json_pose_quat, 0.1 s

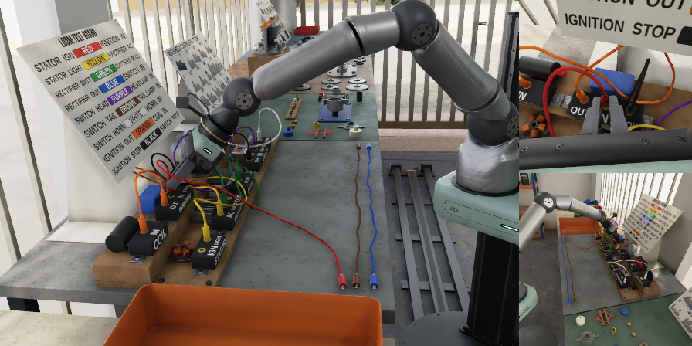R 742 -318 105, 58 -36 -73, -53 -85 0, 10. Base. Camera 1241 560 527, -59 -71 -39, -75 65 -5
{"arm": {"position": [0.742, -0.318, 0.105], "rotation": [0.102, 0.894, -0.258, 0.353], "gripper": 0.010}, "base": [0.000, 0.000, 0.000]}

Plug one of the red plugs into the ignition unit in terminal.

{"arm": {"position": [0.742, -0.318, 0.099], "gripper": 0.000}}
